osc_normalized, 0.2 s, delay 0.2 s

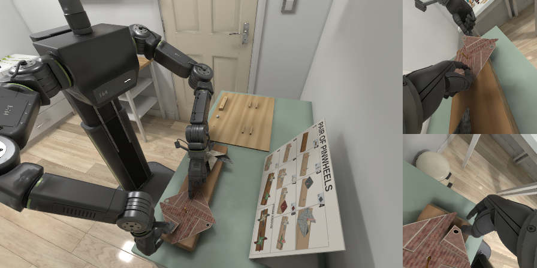R 535 -283 826, -2 57 -82, 2 -82 -57, 8, tips 12 25 104, 13 53 105, 5 37 62, -8 34 55, -18 33 50. L 512 -74 810, 2 -4 -100, -49 87 -4, 0, tips 28 -65 80, 24 -92 101, 5 -34 54, -8 -32 49, -18 -31 46. Base. Camera 782 -376 1438, -43 60 -67, 84 54 -6

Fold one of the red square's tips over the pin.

[-0.003, 0.066, 0.038, 0.102, 0.001, -0.003, 0.80, 0.000, 0.000, 0.000, 0.000, 0.000, 0.000, 0.000, 0.000, 0.000, 0.000, 0.000, 0.007, 0.000, 0.000, 0.000, 0.000, 0.000, 0.000, 0.000, 0.000, 0.000, 1.00, 0.000, 0.000, 0.000, 0.004, 0.000, 0.006, 0.000, 0.000, 0.000, 0.000, 0.000, 0.000, 0.000, 0.000, 0.000, 0.000, 0.000, 0.000]
